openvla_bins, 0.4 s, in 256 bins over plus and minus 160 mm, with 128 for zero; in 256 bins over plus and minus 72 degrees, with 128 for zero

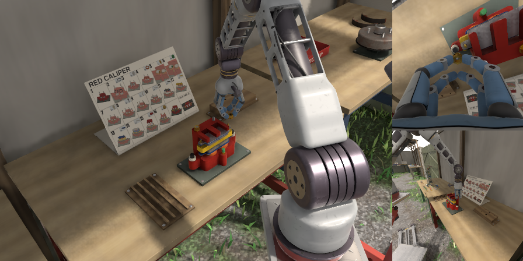R 118 -71 1342, 5 79 62, -94 24 -23, 13, tips 18 -14 147, 18 15 147, -18 7 145, -18 -8 145. Base. Camera 1752, -5 -79 -61

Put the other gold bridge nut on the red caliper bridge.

82 120 123 128 120 121 0 128 128 128 128 128 128 128 128 128 128 128 128 128 128 128
